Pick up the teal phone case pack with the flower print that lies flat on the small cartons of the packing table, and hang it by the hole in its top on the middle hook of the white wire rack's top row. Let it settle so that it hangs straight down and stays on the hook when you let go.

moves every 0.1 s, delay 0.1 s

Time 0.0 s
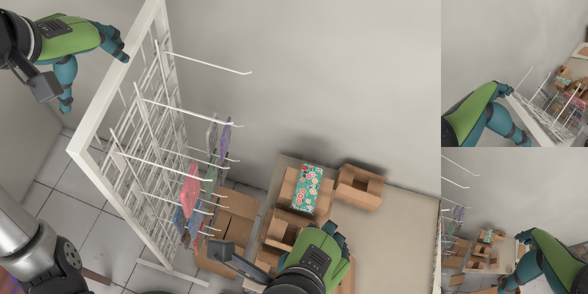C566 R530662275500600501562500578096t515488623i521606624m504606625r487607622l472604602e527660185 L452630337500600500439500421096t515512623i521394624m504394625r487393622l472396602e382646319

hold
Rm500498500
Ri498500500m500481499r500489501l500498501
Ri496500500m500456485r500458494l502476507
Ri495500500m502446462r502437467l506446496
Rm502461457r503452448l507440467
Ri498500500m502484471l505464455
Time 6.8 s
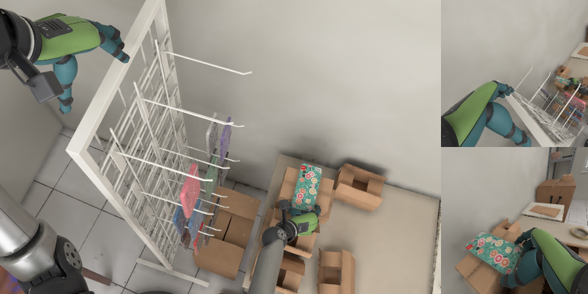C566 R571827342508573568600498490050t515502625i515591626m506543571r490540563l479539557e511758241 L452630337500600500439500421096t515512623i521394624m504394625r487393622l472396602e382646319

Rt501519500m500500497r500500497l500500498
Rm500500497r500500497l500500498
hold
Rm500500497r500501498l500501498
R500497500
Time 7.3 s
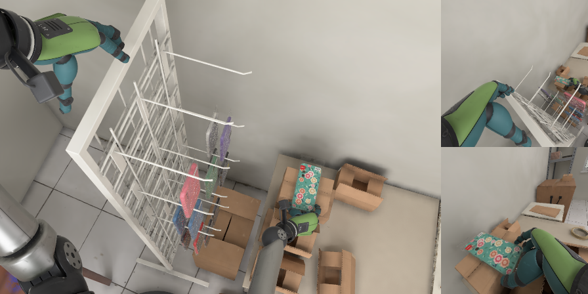C566 R571827342508573568600498491051t515502625i516591626m506543566r491540559l479539554e511758241 L452630337500600500439500421096t515512623i521394624m504394625r487393622l472396602e382646319

R500493500
R501488499i500479499m500501498r499501498l500501498
R500484500
R500480500
R500476500t502520500i501480500r500502499
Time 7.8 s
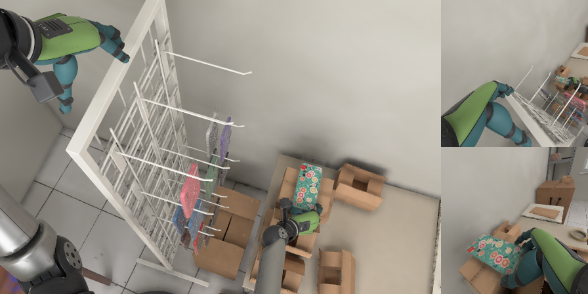C566 R570821342508573568600498490051t515501625i515591626m506544563r490541556l478541551e516756237 L452630337500600500439500421096t515512623i521394624m504394625r487393622l472396602e382646319

R500473499
R500471500500499501500
R500470500503496502500
R501469499506492503500
R501468497509489505500
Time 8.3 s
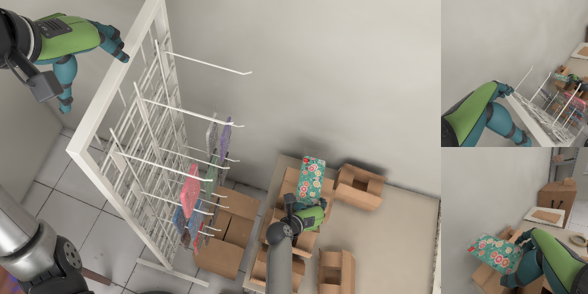C566 R570805342504571570600500494051t516502625i515591626m506544563r490543556l478541551e526748231 L452630337500600500439500421096t515512623i521394624m504394625r487393622l472396602e382646319

R499467497510487506500
R497466496511487506500
R496467496511487505500
R496469496511486506500
R495470496511486506500
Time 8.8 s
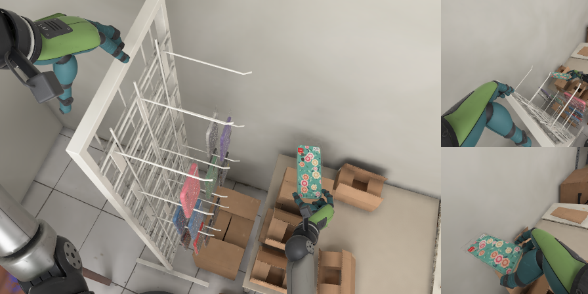C566 R568787341480556581598508518051t516502625i515591626m506544563r490543556l478541551e538742217 L452630337500600500439500421096t515512623i521394624m504394625r487393622l472396602e382646319

R494473495511486506500
R493474496511486506500
R493474496511487506500
R493474495511487506500
R493475494511487506500t500519500m500501500l500501500e500462506
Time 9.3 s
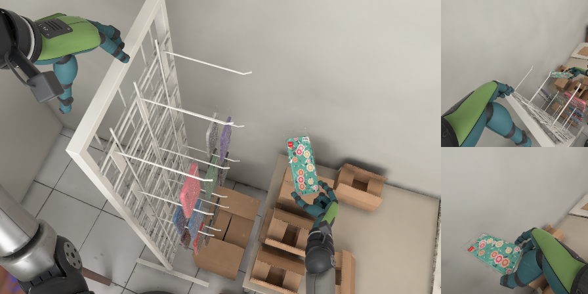C566 R563771339454535582589512545051t516502625i515591626m506544563r490543556l478541551e543728211 L452630337500600500439500421096t515512623i521394624m504394625r487393622l472396602e382646319

R492475494511487506500e499477504
R489477494511486506500e499489503
R488477496511486506500e500498501
R488477496511487506500e500503501
R487477496511487506500e499504503
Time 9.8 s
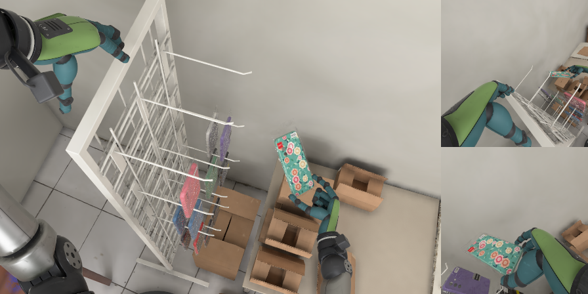C566 R557757336432512572573510567051t515502625i515591626m506545563r490543556l478542551e543717213 L452630337500600500439500421096t515512623i521394624m504394625r487393622l472396602e382646319

R487476496511487506500
R486476497511486506500
R486476497511486506500
R485476497511487506500
R484474498511487506500
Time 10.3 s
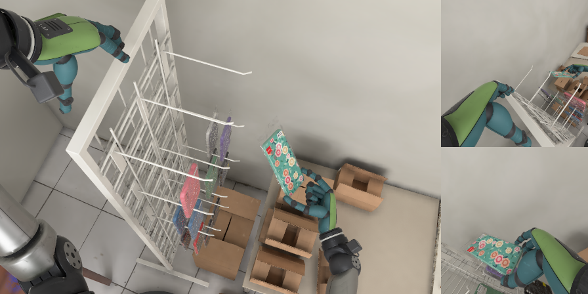C566 R549743333416491553553501585051t515502625i515591626m506545563r490543556l478542551e542719216 L452630337500600500439500421096t515512623i521394624m504394625r487393622l472396602e382646319

R484474499511487506500
R484473500511488505500
R485474500510488505500
R487475500509489505500
R488476502508491504500e491509515
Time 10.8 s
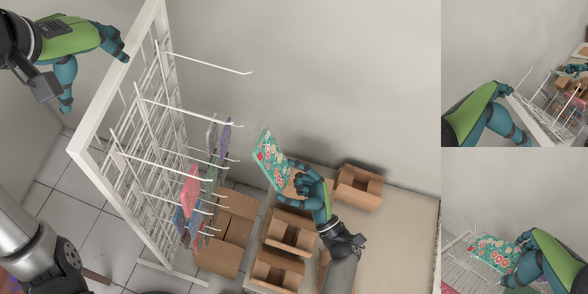C566 R540728331408474529533488594051t515502625i515591626m506545563r490543556l478542551e538722224 L452630337500600500439500421096t515512623i521394624m504394625r487393622l472396602e382646319

R490479503506493503500e491510512
R493484502505494503500e492508511
R496490502
R499497501501499501500
R500500500
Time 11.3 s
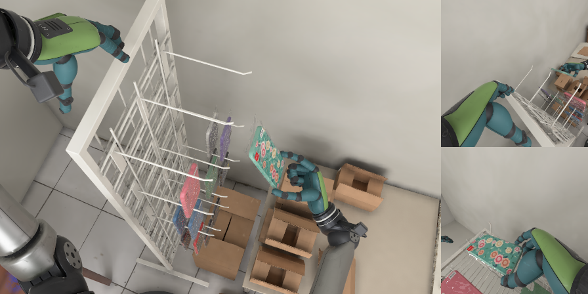C566 R536719332407468517524481595051t515502625i515591626m506545563r490543556l478542551e533725230 L452630337500600500439500421096t515512623i521394624m504394625r487393622l472396602e382646319

hold
hold
hold
hold
R497489501
R493478502501500501500e506491493
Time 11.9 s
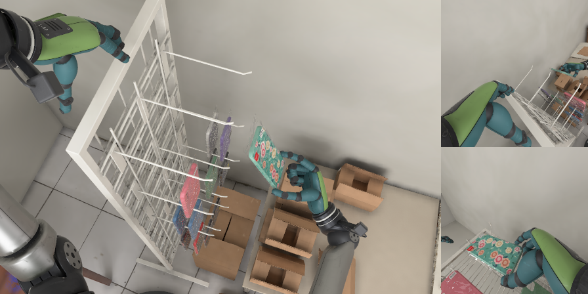C566 R536719332407468517524481595051t515502625i515591626m506545563r490543556l478542551e533726231 L452630337500600500439500421096t515512623i521394624m504394625r487393622l472396602e382646319

R491475501e506491492
R491481501
R492488501
R491494502
R492500502
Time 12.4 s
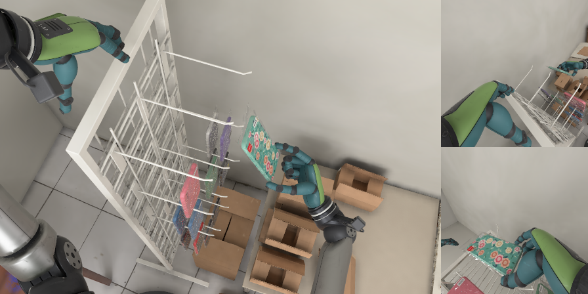C566 R531708333407467516524480595051t515502625i515591626m506545563r490543556l478542551e536721227 L452630337500600500439500421096t515512623i521394624m504394625r487393622l472396602e382646319

R493503502
R495504502
R494505502
R494505502
R494506502
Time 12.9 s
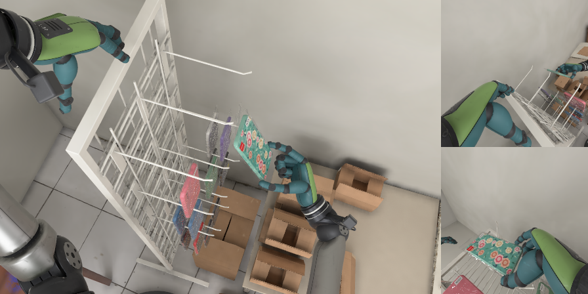C566 R527710334407467516524480595051t515502625i515591626m506545563r490543556l478542551e536721226 L452630337500600500439500421096t515512623i521394624m504394625r487393622l472396602e382646319

R493507502
R491508503500500501500
R488509504501500504500
R484511505503500507500
R478511507504500510500
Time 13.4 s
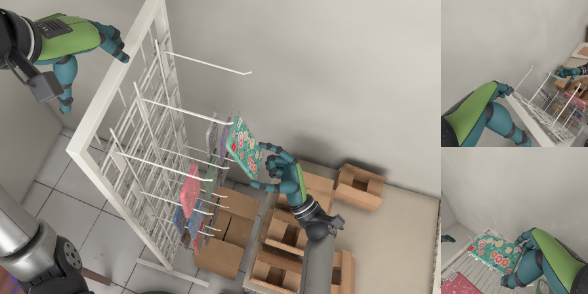C566 R522714335408463516524480595051t515502625i515591626m506545563r490543556l478542551e536724227 L452630337500600500439500421096t515512623i521394624m504394625r487393622l472396602e382646319

R474511509504500512500
R472509509504500512500
R476507508503500511500
R482505506502500508500
R487503504502500505500
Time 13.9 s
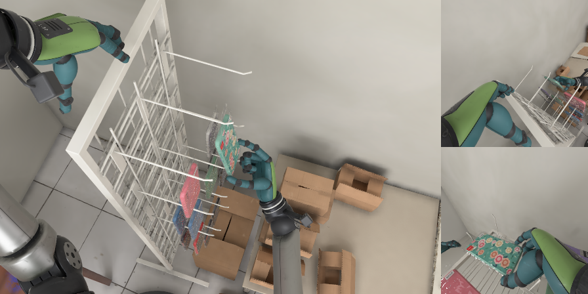C566 R510719340418444513529479594051t515502625i515591626m506545563r490543556l478542551e532736230 L452630337500600500439500421096t515512623i521394624m504394625r487393622l472396602e382646319

R494501502501500503500
hold
hold
R500500500t501515501i501485501
Rt500505501i500495501
